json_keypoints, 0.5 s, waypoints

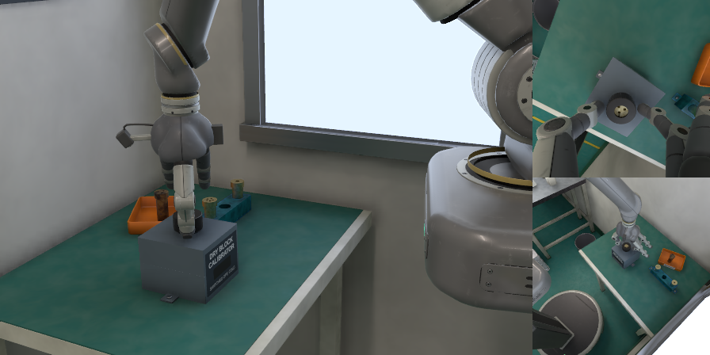R 544 -181 976, 0 0 -100, 33 -94 0, 56, tips 0 -41 176, 30 125 157, 0 38 178, -30 122 159. Camera 185 715 1377, 23 -91 -33, -97 -24 -2
{"arm": {"points": [543.5, -180.5, 1095.5, 531.1, -145.1, 975.4, 556.5, -216.7, 975.7], "thumb": [0.0, -40.8, 175.9], "index": [30.3, 124.6, 157.1], "middle": [0.0, 38.4, 178.4], "ring": [-30.3, 122.1, 159.4]}}

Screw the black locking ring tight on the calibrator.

{"arm": {"points": [543.7, -181.1, 1095.6, 506.1, -173.9, 975.6, 580.9, -187.9, 975.5], "thumb": [0.0, -40.7, 176.0], "index": [30.3, 124.6, 157.3], "middle": [0.0, 37.8, 178.4], "ring": [-30.3, 125.2, 156.8]}}
